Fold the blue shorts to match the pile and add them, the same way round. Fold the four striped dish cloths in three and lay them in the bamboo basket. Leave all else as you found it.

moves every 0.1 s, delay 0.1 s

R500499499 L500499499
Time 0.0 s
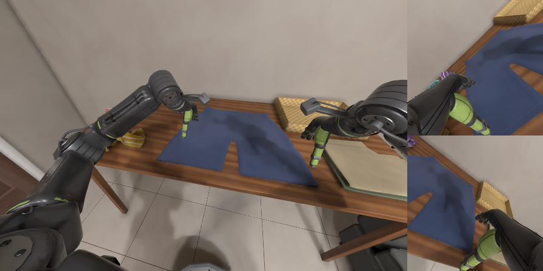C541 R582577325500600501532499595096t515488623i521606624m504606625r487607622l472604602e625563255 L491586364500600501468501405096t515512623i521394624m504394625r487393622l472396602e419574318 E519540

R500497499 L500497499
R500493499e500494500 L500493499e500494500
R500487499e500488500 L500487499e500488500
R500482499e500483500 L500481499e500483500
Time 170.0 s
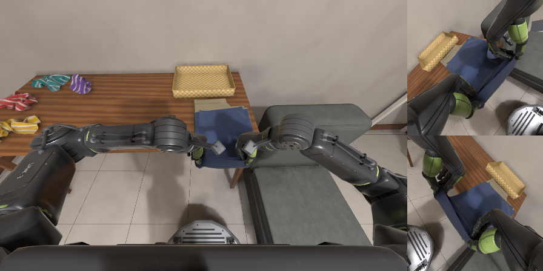C552 R539613312498598482460516590001t514530626i520548619m505546614r487607621l472549609e616590273 L501614311505598481466484407000t514461623i522450626m503451626r487453621l472451609e414578301 E500552

R500500498 L499499497
hold
hold
hold
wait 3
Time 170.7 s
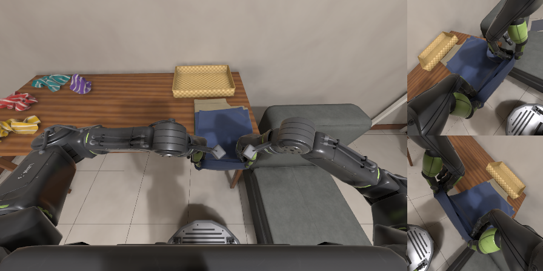C552 R539614311499598482460516590001t514530626i520548619m505546614r487607621l472549609e616590272 L500614309504598481466484407000t514461623i522450626m503451626r487453621l472451609e415578301 E500552

R500497502 L499497503501501500500
R499494506501499500500 L498494506e497492501
R498489512502499500500 L497489511502500500500
R498485516503500500500 L497484516504500500500
R497483518504500500500 L496482519504500500500
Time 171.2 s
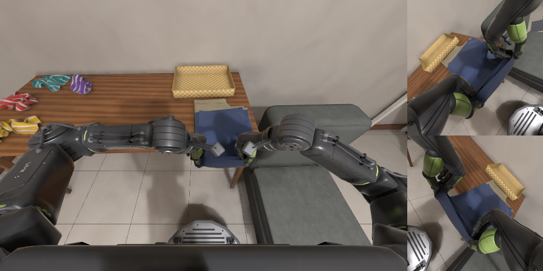C552 R539612313499599484459514590001t514530626i520548619m505546614r487607621l472549609e615590274 L500612312504598483466486407000t514461623i522450626m503451626r487453621l472451609e414576301 E500552

R497482520504500500500 L496481520504500500500
R497481520504500500500 L496481520504500500500
R498481520504500500500 L496480520504500500500
R498481519504500500500 L497479520504500500500
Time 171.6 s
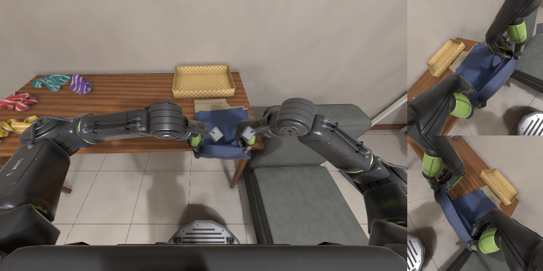C552 R537605322499599489459510591001t514530626i520548619m505546614r487607621l472549609e612587280 L499605320504599489466491407000t514461623i522450626m503451626r487453621l472451609e413571302 E500552

R497480519504500500500 L497480520505500500500
R498480519505500500500 L497480519505500500500
R498480519505500500500 L497479519504500500500
R499480518504500500500 L498478519504500500500
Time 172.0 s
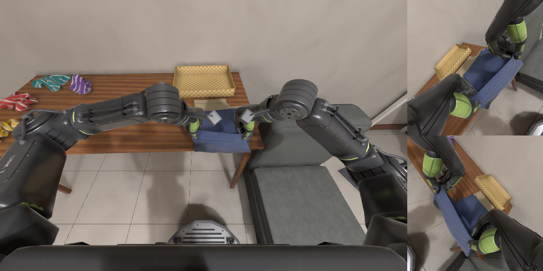C552 R536597330498600495459504591001t514530626i520548619m505546614r487607621l472549609e609584285 L498597329504600495466497406000t514461623i522450626m503451626r487453621l472451609e413567303 E500552

R499480518504500501500 L498478519505500499500
R499480518505500502500 L498479518505500499500
R499479518505500502500 L498479518505500498500
R499479518505500502500 L498478518505500498500e498488501
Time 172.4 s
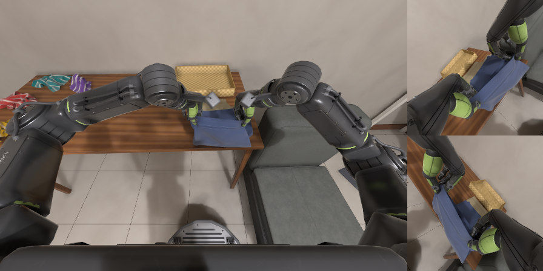C552 R536589338497600501459498591001t514530626i520548619m505546614r487607621l472549609e607581289 L497589337504600501466502406000t514460623i522450626m503451626r487453621l472451609e413563304 E500552

R499479518505500502500 L498477518505500498500
R499479518505500502500 L498477518505500498500
R500478518505500502500 L499477518505500498500
R500478517505500502500 L499477517505500498500
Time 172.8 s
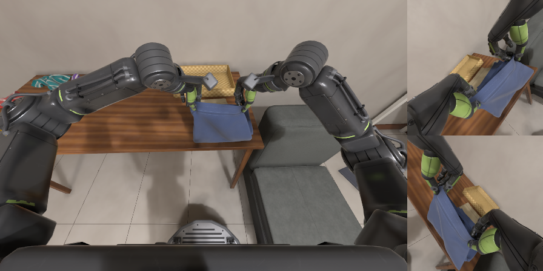C552 R535580346494599508459490591001t514530626i520548619m505546614r487607621l472549609e605578293 L497580345507599508466510407000t514460623i522450626m503451626r487453621l472451609e413558305 E500552

R500478516505500502500 L499477516505500498500
R500479515505500502500 L499477516505500498500
R500480514504500502500 L499479515505500498500
R500484510503500501500 L499483511504500498500
